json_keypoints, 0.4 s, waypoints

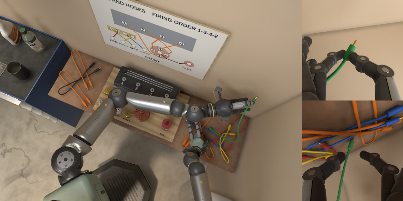R 698 44 77, 68 28 -68, -13 96 27, 26, tips 0 -22 145, 23 102 130, 0 21 147, -23 100 132. L 845 62 447, 92 -36 17, -22 -10 97, 3, tips 0 2 139, 23 -78 145, 0 -19 149, -23 -78 145. Base. Camera 361 48 1309, 14 26 -96, 87 -50 0
{"right": {"points": [616.2, 10.0, 158.2, 700.6, 21.8, 70.8, 694.9, 65.3, 83.0], "thumb": [0.0, -22.4, 145.0], "index": [23.0, 102.3, 129.5], "middle": [0.0, 20.9, 146.8], "ring": [-23.0, 99.8, 131.6]}, "left": {"points": [735.0, 104.9, 426.7, 842.5, 60.4, 458.4, 847.5, 62.6, 436.1], "thumb": [0.0, 1.8, 138.6], "index": [23.0, -77.7, 144.8], "middle": [0.0, -19.0, 148.9], "ring": [-23.0, -78.0, 145.2]}, "base": [0.0, 0.0, 0.000]}

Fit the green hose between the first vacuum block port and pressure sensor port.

{"right": {"points": [630.7, 31.2, 110.5, 717.8, 46.3, 26.2, 725.9, 82.3, 53.4], "thumb": [0.0, -22.8, 145.2], "index": [23.0, 102.4, 129.8], "middle": [0.0, 21.0, 147.0], "ring": [-23.0, 103.5, 128.0]}, "left": {"points": [734.7, 105.0, 427.0, 842.4, 60.7, 457.3, 846.8, 62.6, 437.9], "thumb": [0.0, -24.7, 118.6], "middle": [0.0, 42.1, 92.7], "ring": [-23.0, -77.8, 145.3]}}
